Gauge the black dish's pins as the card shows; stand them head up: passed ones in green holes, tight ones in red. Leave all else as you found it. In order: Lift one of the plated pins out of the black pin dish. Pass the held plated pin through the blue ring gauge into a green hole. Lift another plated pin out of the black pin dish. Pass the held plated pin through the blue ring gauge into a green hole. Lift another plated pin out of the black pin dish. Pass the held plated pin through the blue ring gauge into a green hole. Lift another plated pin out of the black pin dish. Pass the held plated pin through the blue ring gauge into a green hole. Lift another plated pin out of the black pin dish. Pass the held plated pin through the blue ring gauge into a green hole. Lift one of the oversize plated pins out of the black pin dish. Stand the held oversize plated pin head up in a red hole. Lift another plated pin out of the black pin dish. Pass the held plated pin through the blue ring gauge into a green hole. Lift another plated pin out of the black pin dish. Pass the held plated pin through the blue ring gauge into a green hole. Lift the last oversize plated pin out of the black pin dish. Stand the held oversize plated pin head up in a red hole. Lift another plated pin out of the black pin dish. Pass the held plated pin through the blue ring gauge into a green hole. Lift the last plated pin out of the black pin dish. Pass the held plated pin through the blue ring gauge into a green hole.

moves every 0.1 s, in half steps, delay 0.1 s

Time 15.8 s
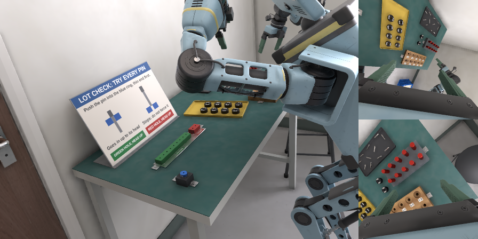C526 R597608638471594518582515555110e686584633 L535558543521577560526436573110e500561451

R463482483512494505500e464492514
R465478484514496504500e466488513
R470478485513496502500e466484511
R472478486513496502500e470484510
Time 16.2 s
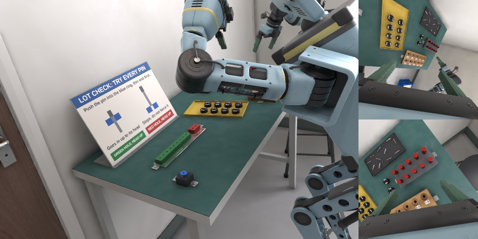C526 R589604634467591526580512559110e677583636 L535558543521577560526436573110e500561451

R475480487513496502500e469484508
R475480489513496502500e471482507
R478478490513496502500e476480504 Le500500500
R482480489511496503500e480482502
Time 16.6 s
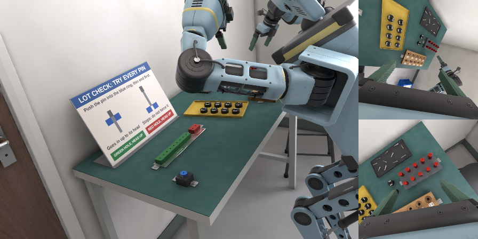C526 R583599632465587534578507563110e671579638 L535558543521577560526436573110e500561451

R484482490511498501500e484482503
R487484492511498501500e484480501
R489486493509498501500e485486501
R492486494507500502500e489484499
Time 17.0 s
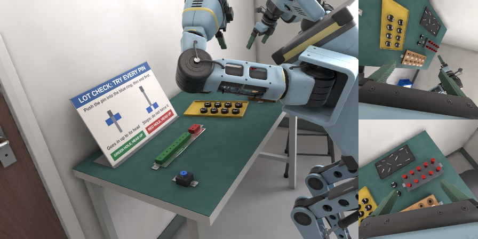C526 R580596630464584540576502565110e667575638 L535558543521577560526436573110e500561451

R493490498506500500500
R495492497504500501500
R495494497503500501500
R497496499
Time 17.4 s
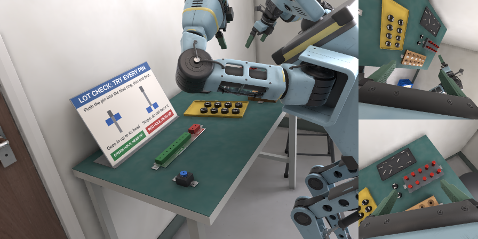C526 R579594629463582543576500564110e664572638 L535558543521577560526436573110e500561451

hold
hold
L500504500498500501479
L500528500
L500558500500500500460
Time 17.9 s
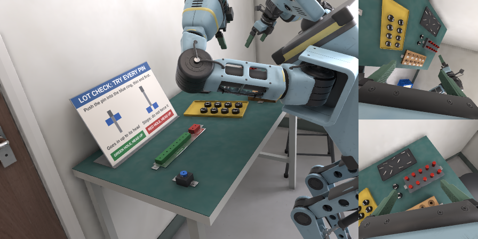C526 R579593629463582543576500565110e664572638 L535558543521577560526437573109e500561451

L498586501500500500462
L500600500500500500460
L500606500499500498460e493552471
L501604504500502500461
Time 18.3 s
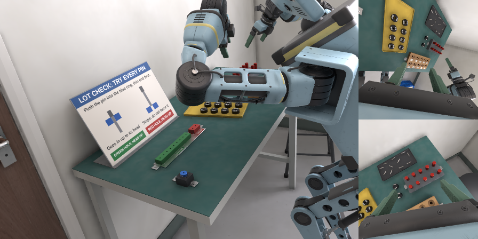C526 R579593629463582543576500565110e664572638 L535575543521578559526437573051e498570448

L505598515
L511588526500500500500
L512566530
L508540525
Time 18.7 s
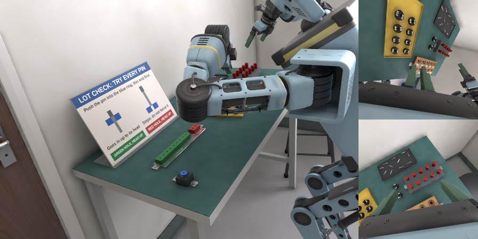C526 R579593629463582543576500565110e664573638 L536596546521578559526437573012e497581446

L507518515
hold
L500500500
hold
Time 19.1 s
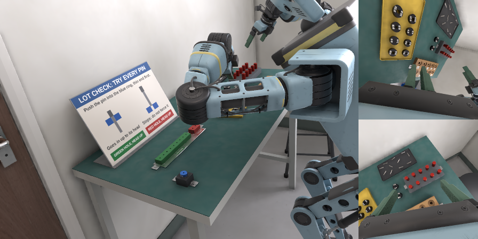C526 R579593629463582543576500565110e664573638 L537602550521578559526437573012e497583449

B501500500
B510499502
B525498504
B538497506
B543497506
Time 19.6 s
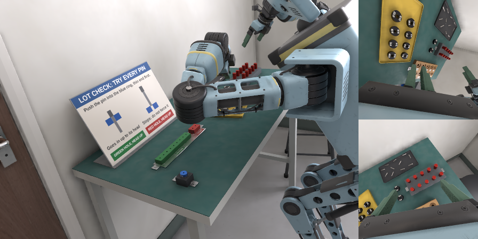C526 R573593632462582543576501565110e660573641 L532601553520577560526437573012e494583451

B537497506
B522498504
hold
hold
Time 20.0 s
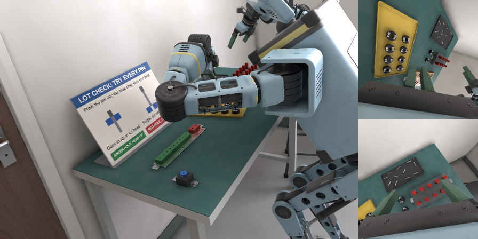C526 R559594641462582542575500566110e645573651 L519602561520578560524437574012e483583458

hold
hold
hold
hold
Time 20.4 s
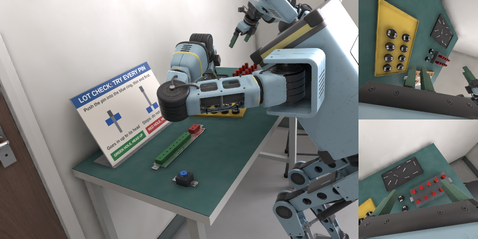C526 R561593640462582543575500566110e646573651 L521602560520578560525437574012e483583458

hold
hold
hold
R470516504495496491482 L498482488
